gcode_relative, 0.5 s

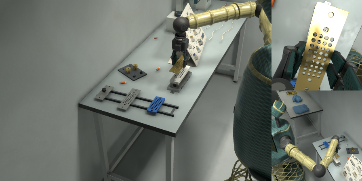R 612 -389 155, 0 1 -100, -100 -1 0, 56. Base. Camera 14 1145 1140, 41 -70 -58, -88 -47 -5

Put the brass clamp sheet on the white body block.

G91 G1 X2.7 Y-15.9 Z-25.4 A0.2 B0.1 C-0.5 S47.4
